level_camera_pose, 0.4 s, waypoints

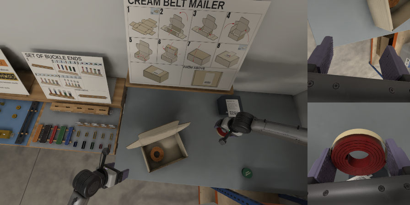R 393 767 138, 0 100 1, -85 0 53, 82. L -166 728 -63, 44 88 16, 87 -39 -29, 80. Base. Head -8 69. Camera 887, 0 93 36, 100 0 0
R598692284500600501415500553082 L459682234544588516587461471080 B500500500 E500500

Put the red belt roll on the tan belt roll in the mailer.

R573691276500600501426499567072 L458682234
